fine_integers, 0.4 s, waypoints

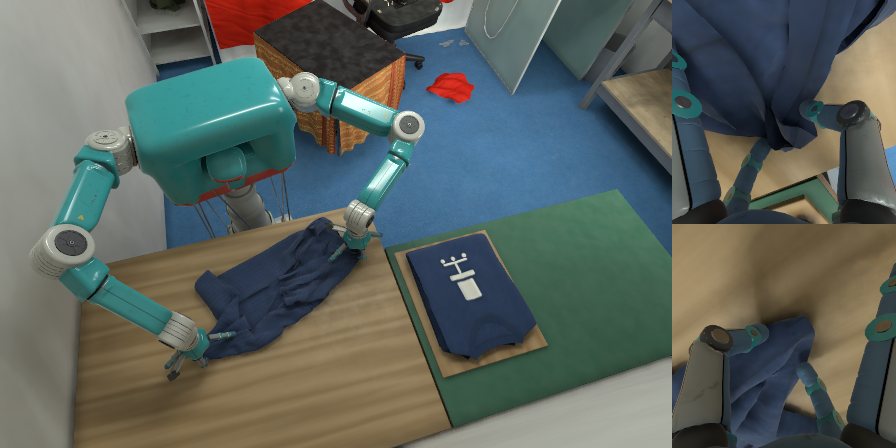R 519 -272 23, 0 -2 -100, -100 -4 0, 39, tips 0 -27 124, 95 0 110, 0 26 123, -95 0 110. L 422 268 22, 0 0 -100, -100 -6 0, 40, tips 0 27 123, 95 0 110, 0 -26 123, -96 0 109. Base. Camera 890 -30 1132, -45 22 -86, 43 90 0
51911,-27171,2259,22529,-21744,187,3942,0,-2665,12359,9485,0,10983,0,2617,12316,-9499,0,10972,42191,26790,2165,22837,-21531,-56,3997,0,2698,12301,9515,0,10958,0,-2639,12317,-9600,0,10881,0,0,0

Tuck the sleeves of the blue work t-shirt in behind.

51936,-27218,1645,22619,-21641,177,3981,0,-2681,12361,9706,0,10766,0,2651,12326,-9668,0,10809,42119,26743,1587,22843,-21536,68,3979,0,2758,12288,9648,0,10872,0,-2628,12322,-9623,0,10878,-5,-2,6
